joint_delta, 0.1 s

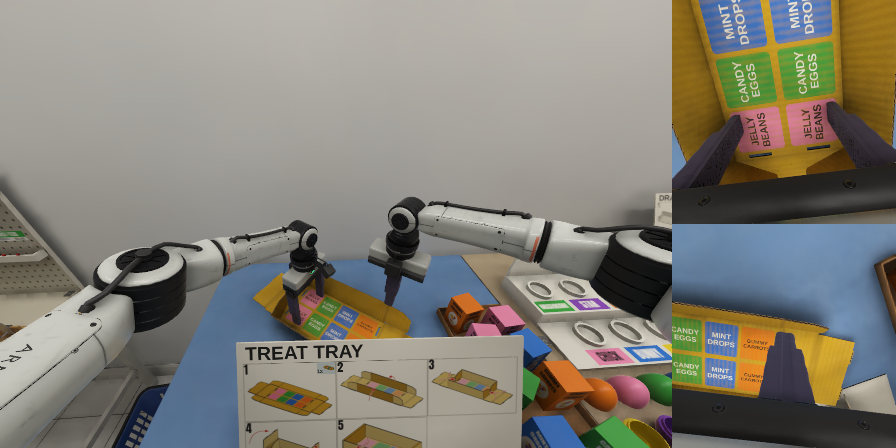R joints 88 25 -98 74 90 -80 81, 546 -141 898, 1 1 -100, -52 -85 -1, 0. L joints 81 4 -105 42 96 -72 -84, 590 81 815, 0 0 -100, -85 53 0, 102. Torso joints 392. Base. Camera 154 0 1382, 84 0 -54, 0 -100 0

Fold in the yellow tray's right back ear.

R482514503437497507425500 L477488496469497517484501 T498 B500500500
